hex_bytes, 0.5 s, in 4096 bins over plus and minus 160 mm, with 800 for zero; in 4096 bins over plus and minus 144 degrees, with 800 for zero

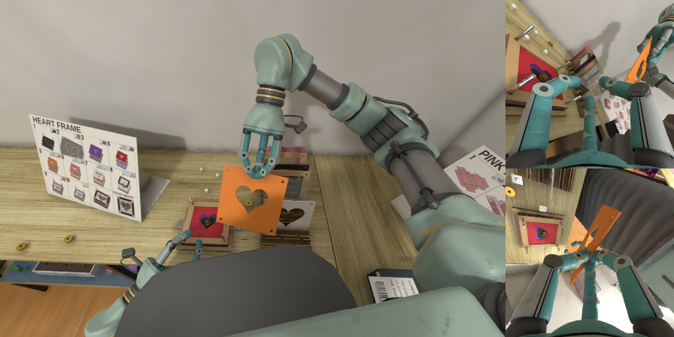R 8 361 293, -18 81 -56, -17 -58 -80, 0, tips 0 -9 145, 6 3 145, -4 3 146. L -168 543 211, 58 -7 81, -4 -100 -5, 33, tips 0 25 147, 21 -12 147, -21 -12 147. Base. Camera 668, 0 76 65, 100 0 0

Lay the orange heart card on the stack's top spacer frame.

54B74387670B7C7858D2B800800800800800800800800800770A737F972677E857C4A800800800800800800800800800800800800
